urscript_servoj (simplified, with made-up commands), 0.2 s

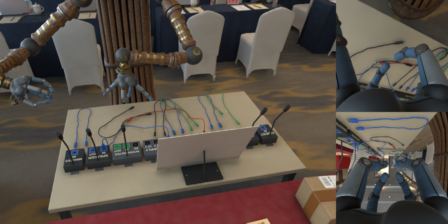R joints 88 52 -78 85 112 -102 -134, 535 -452 223, 0 88 -48, -71 34 62, 38, tips 0 -29 179, 29 0 179, 0 29 179, -28 0 179. L joints 28 51 -98 118 51 -101 67, 451 -44 97, 1 -1 -100, -93 37 -1, 24, tips 0 22 163, 146 0 157, 0 -22 163, -146 0 157. Torso joints 384. Base. Camera 1773 -47 965, -79 15 -60, 19 98 0
right: servoj([1.5427, 0.9033, -1.3590, 1.4910, 1.9589, -1.7733, -2.3433])
right: rq_move(206)
right: set_thumb([0.000, -0.029, 0.179])
right: set_index([0.029, 0.000, 0.179])
right: set_middle([0.000, 0.029, 0.179])
right: set_ring([-0.028, 0.000, 0.179])
left: servoj([0.4962, 0.8927, -1.7170, 2.0569, 0.8937, -1.7573, 1.1683])
left: rq_move(223)
left: set_thumb([0.000, 0.022, 0.163])
left: set_index([0.146, 0.000, 0.157])
left: set_middle([0.000, -0.022, 0.163])
left: set_ring([-0.146, 0.000, 0.157])
set_torso([0.384])
set_base([0.000, 0.000, 0.0000])

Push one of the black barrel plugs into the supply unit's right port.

right: set_ring([-0.029, 0.000, 0.178])
left: servoj([0.5225, 0.9219, -1.7467, 2.0825, 0.9170, -1.7480, 1.3329])
left: set_thumb([0.000, 0.022, 0.162])
left: set_index([0.146, 0.000, 0.158])
set_base([0.000, 0.000, -0.0002])
